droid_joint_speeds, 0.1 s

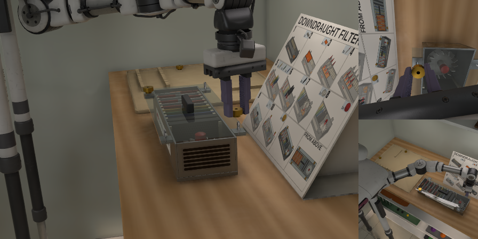R joints 31 97 92 48 84 93 -3, 637 -559 923, 1 0 -100, -97 -26 -1, 25. Torso joints 602. Base. Camera 393 -1544 1232, 12 94 -30, 99 -15 -6

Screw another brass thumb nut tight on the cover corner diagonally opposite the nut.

[0.00, -0.01, 0.01, -0.02, 0.01, -0.01, 0.02, 1.00, 0.000, 0.000, 0.000, 0.00]
